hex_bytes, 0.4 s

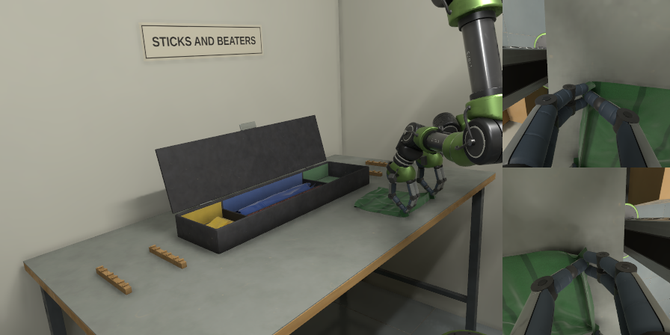R 605 464 1354, 9 99 -9, 66 -13 -74, 0, tips 0 -7 144, 12 5 146, -12 4 145. L 456 464 1213, 9 99 -9, -71 13 69, 0, tips 0 6 145, 12 -6 147, -12 -4 146. Base. Camera 1295, -2 24 97, 100 8 0

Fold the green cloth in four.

80980D808800800800FFF8008008008008008008008008007F880A7FE800800800FFF800800800800800800800800800800800800
